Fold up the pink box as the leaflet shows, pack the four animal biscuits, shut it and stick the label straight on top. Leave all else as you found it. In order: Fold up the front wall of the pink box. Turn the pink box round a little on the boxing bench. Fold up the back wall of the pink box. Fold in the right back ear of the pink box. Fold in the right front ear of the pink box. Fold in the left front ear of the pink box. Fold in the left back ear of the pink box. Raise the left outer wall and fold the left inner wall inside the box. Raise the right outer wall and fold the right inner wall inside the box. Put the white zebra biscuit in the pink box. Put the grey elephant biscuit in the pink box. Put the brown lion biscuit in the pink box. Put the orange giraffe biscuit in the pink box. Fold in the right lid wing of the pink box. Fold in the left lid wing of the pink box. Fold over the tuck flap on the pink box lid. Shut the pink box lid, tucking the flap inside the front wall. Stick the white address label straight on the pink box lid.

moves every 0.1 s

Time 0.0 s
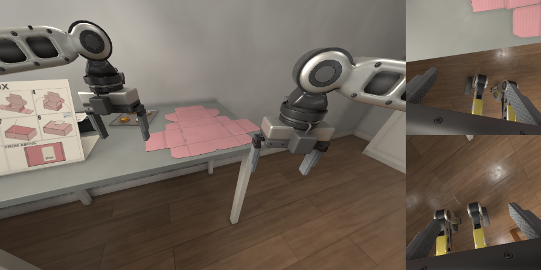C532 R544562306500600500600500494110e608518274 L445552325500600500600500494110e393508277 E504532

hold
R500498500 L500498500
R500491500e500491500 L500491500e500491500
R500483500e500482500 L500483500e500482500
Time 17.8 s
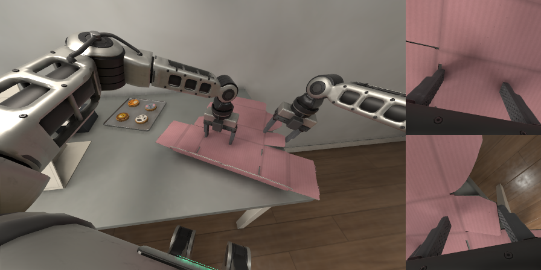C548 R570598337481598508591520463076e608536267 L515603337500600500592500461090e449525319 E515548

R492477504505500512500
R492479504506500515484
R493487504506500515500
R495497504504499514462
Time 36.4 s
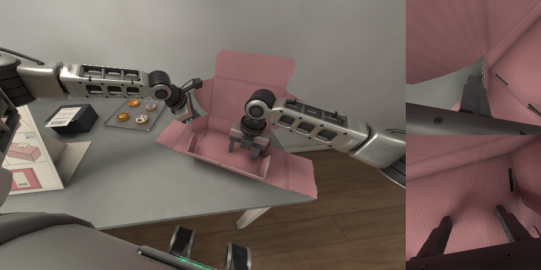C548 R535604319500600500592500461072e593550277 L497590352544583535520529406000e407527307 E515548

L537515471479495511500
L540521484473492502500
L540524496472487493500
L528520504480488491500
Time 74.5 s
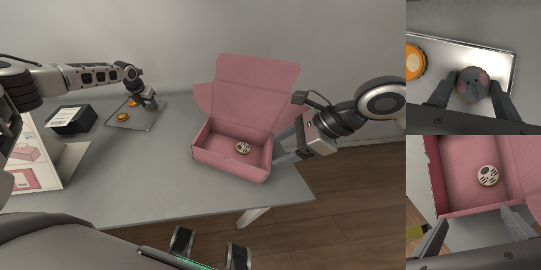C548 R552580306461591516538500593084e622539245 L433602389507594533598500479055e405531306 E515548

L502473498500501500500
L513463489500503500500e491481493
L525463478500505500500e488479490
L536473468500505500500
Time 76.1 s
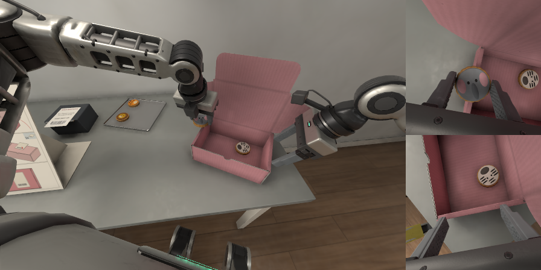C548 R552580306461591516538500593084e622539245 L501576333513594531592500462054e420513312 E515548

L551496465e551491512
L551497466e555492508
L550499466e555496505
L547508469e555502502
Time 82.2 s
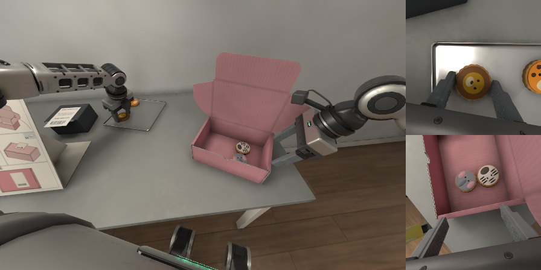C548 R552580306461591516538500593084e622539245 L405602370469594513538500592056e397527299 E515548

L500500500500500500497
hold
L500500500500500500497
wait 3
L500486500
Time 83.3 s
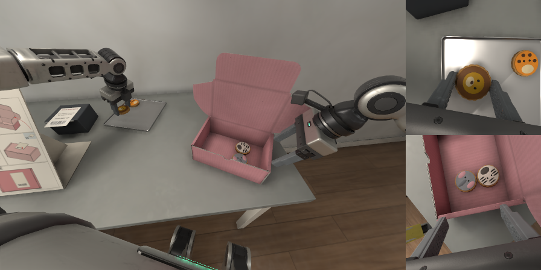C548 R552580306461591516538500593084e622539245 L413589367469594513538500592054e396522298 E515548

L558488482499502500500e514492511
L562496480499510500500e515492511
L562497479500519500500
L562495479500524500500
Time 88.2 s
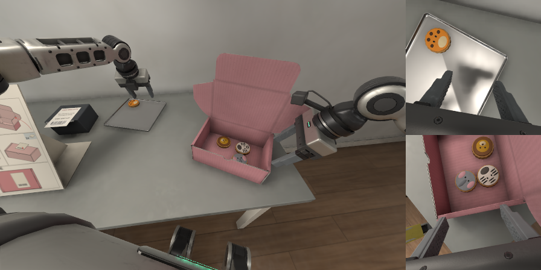C548 R552580306461591516538500593084e622539245 L429584385495594533599500514066e401522302 E515548

L450507533500483500500
L457511529500492500500
L468515521
L482513513
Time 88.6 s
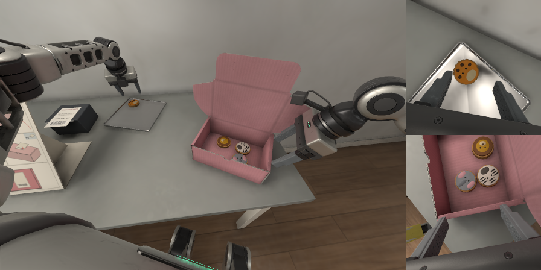C548 R552581306461591516538500593084e622539245 L412587396490594532595500531066e409527308 E515548

L493506506
L499501502
hold
hold
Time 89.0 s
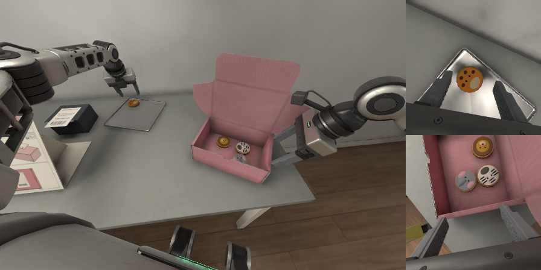C548 R552580306461591516538500593084e622539245 L408590398490594532595500530066e411529309 E515548

L500511498500497500497
L499521496500495500500
L499527497
L500525498
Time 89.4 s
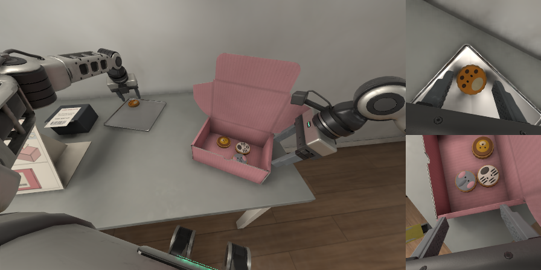C548 R552580306461591516538500593084e622539245 L408597397488594531594500535063e411532309 E515548

L501519500
L500511500
L500505500
L499501500500499500500
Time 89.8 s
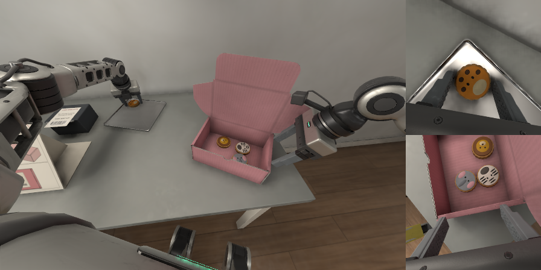C548 R552581306461591516538500593084e622539245 L408603397489594532594500534063e412535309 E515548

hold
L500500500500500500497
L500500500500500500496e501496501
L500500500500500500497
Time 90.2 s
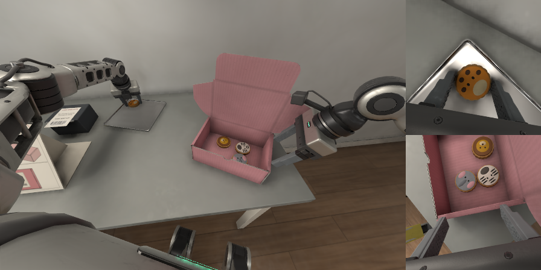C548 R552580306461591516538500593084e622539245 L408603397488594531594500535059e412534310 E515548

hold
L501500500500500500497
hold
L500500500500500500497
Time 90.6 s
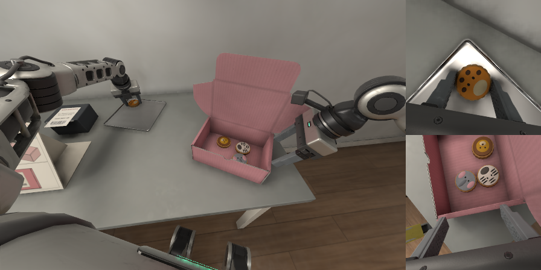C548 R552580306461591516538500593084e622539245 L408603397488594531594500535055e412534310 E515548

hold
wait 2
L500486500
L503472498
L513459490
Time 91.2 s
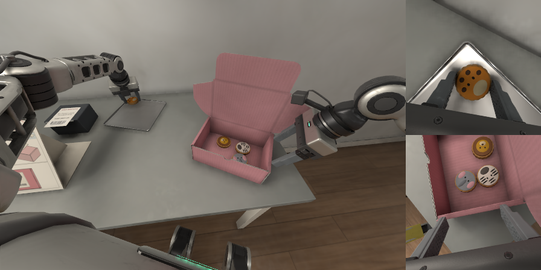C548 R552580306461591516538500593084e622539245 L409597397488594532594500535055e410531309 E515548

L525456481500501500500
L537463472500505500500
L546475466500509500500e481482485
L550481463500512500500e485484486
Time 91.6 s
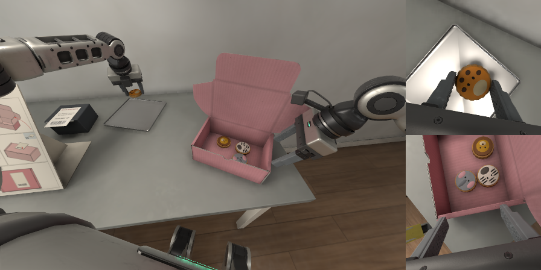C548 R552580306461591516538500593084e622539245 L421582388490594533595500530055e401521302 E515548

L550483462499514500500
L551487461499515500500
L552492462499515500500
L552496461499515500500
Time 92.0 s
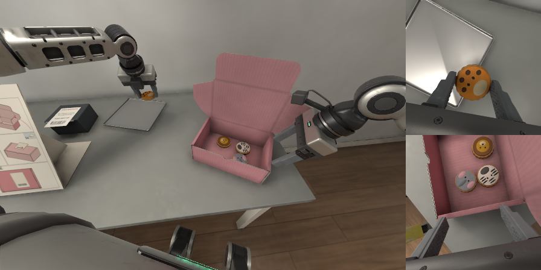C548 R552580306461591516538500593084e622539245 L445575370497594534600501508055e398517299 E515548

L553498461500516499500e507492504
L553499461500516499500
L553500461499516500500
L552501461499515500500
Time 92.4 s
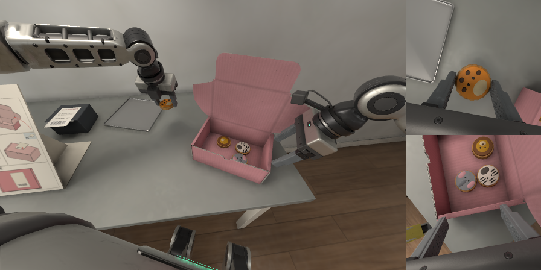C548 R552580306461591516538500593084e622539245 L468575353505594534599500485055e402515302 E515548

L552500461499515500500
L552499461500515500500e527491515
L552499461500513499500e534490516
L552499462499508499500e542491517
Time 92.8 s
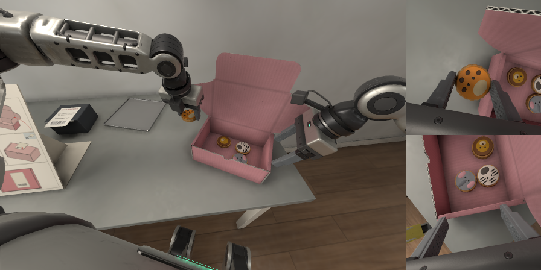C548 R552580306461591516538500593084e622539245 L490575337512594532593501464055e414511308 E515548

L552501462e548492517
L549510464e552496515
L542522468500500500500
L526541480
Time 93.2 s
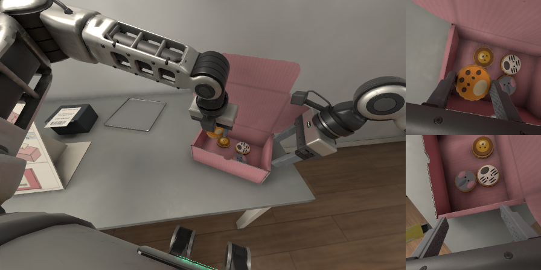C548 R552581306461591516538500593084e622539245 L511579321513594531592500462055e435510315 E515548

L511554492
L502550499e512527505
L500537500
L500523500
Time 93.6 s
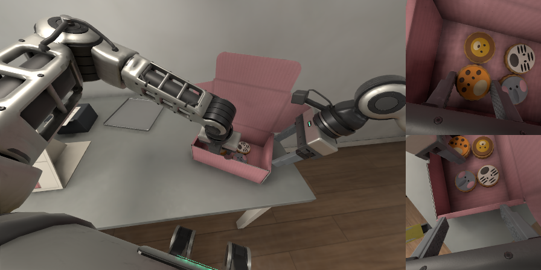C548 R552580306461591516538500593084e622539245 L514598319513594531592500462055e442520318 E515548

L499514500
L499507500
hold
hold
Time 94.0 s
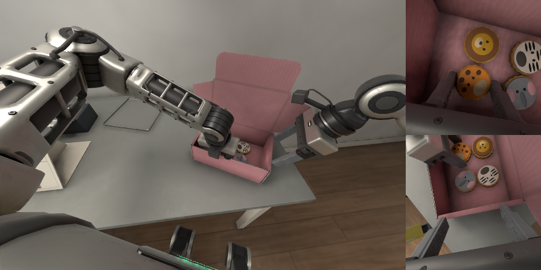C548 R552580306461591516538500593084e622539245 L514602319513594531592500462055e442523318 E515548

R523492494503504505460 L500500500500500500511
R546485491507509512460 L500496500
R553485503512514519460 L500477500498500501500
R546490523516518523475 L500456501496500502500
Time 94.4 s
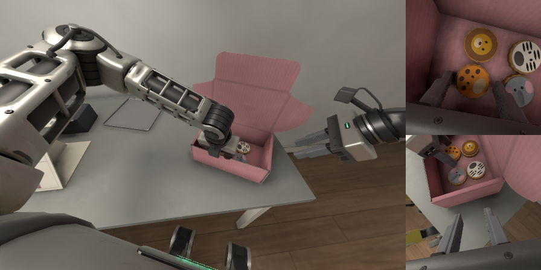C548 R567575305450581530549498587035e628537225 L514598319512595530592500462066e441521318 E515548

R537496542518520525500e502499472 L500446501491500504500e494469495
R529501550517520524500 L500448496487500506530e498473495
R521503545512515516500 L500467479485500506500e505484497
R513503533506508508500 L500489463485500506500e510497500
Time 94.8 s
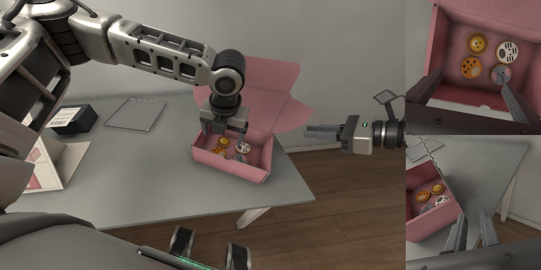C548 R580575323440553560571499571020e628540220 L514579316506599514592500462096e440511316 E515548

R506501518 L500503462487500505500e512503501
L500508471491500504500
L499506484495500503500
L500502494498500501500
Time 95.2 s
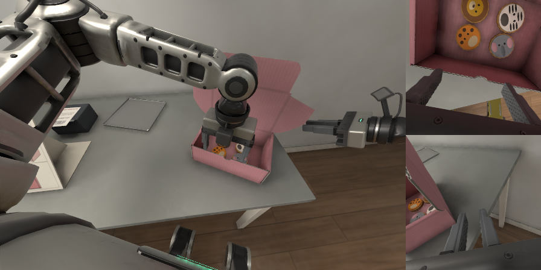C548 R582575328440550563572500569020e627542223 L514580303500600500592500462096e445512316 E515548

hold
hold
L499506501
R497500502 L499512501
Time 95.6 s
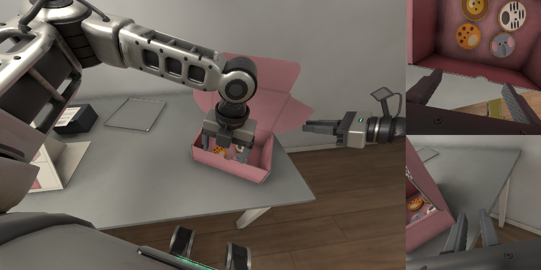C548 R582575328440550563572500569020e627542223 L514582303500600499592500462096e445513317 E515548

R484500512 L500513500
R472500519 L500511500
R478501502 L500508500
R490501480500499500500
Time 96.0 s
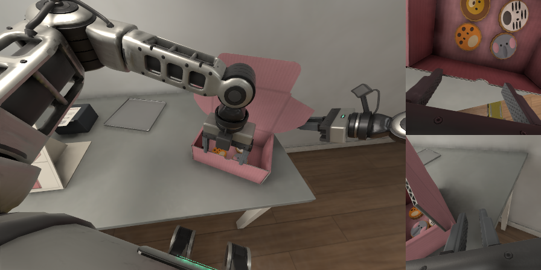C548 R573575330440550562572500569020e627543228 L514584303500600500592500462096e445514317 E515548

R494501474500495500500
R489499481500489500516
R483500491500484500500
R476500497500481501522
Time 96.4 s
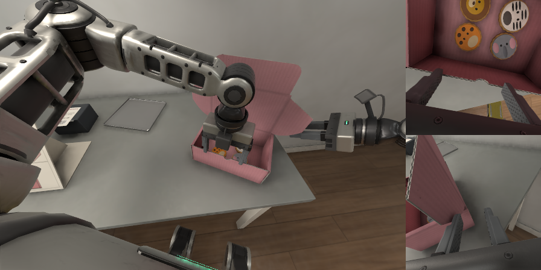C548 R569575323433551554562499578036e627543225 L514584304500600500592500462096e445514317 E515548

R469500502500481501500e493509530
R466500505500482500508
R466500509500487500500
R469500511500492500500
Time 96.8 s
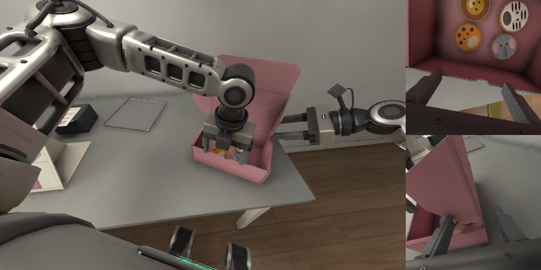C548 R556576325421550536541499591064e624547237 L514584304500600500592500462096e445514317 E515548

R476500515
R484500517500499500490
R490500513
R494500506500501500460
